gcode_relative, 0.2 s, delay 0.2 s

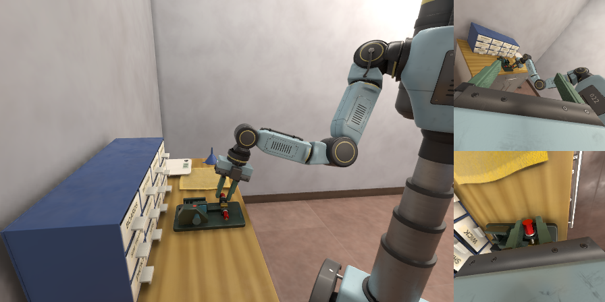R 433 -526 849, 26 -20 -94, -67 66 -33, 27. L 494 112 1247, -4 -100 -7, -92 1 39, 110. Camera 929 -132 1226, -75 -58 -33, -61 79 1

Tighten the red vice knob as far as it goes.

T1 G91 G1 X1.3 Y-1.0 Z0.5 A7.8 B8.0 C0.7 S27.0
